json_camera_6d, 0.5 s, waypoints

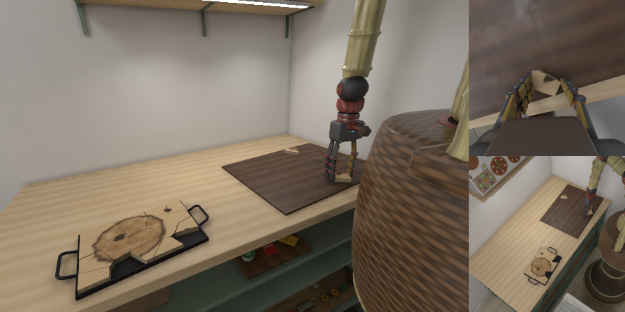R 367 54 771, 4 93 36, 98 -12 19, 64. Base. Camera 385, -5 -93 -36
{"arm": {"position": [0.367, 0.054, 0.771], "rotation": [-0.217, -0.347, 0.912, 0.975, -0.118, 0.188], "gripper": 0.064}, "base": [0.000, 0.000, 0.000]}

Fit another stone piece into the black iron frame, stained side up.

{"arm": {"position": [0.296, 0.041, 0.724], "rotation": [-0.309, -0.337, 0.889, 0.950, -0.152, 0.273], "gripper": 0.058}, "base": [0.000, 0.000, 0.000]}
